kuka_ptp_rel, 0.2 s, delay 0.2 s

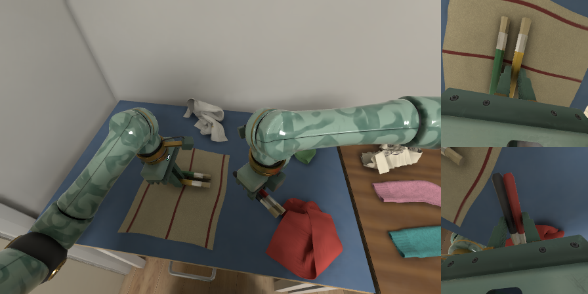R joints 90 30 -98 119 107 -100 82, 387 -90 851, 0 -1 -100, 64 -77 1, 29. L joints 35 20 -31 108 100 -138 -2, 440 119 806, -4 -27 -96, -99 16 0, 14. Torso joints 278. Base. Head 0 52. Camera 166 0 1306, 62 0 -79, 0 -100 0

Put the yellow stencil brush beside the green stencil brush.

R: GRIP(26.4)
L: PTP_REL {A1 -0.03, A2 -0.14, A3 0.10, A4 -0.25, A5 -0.24, A6 0.08, A7 -0.30}
L: GRIP(11.5)
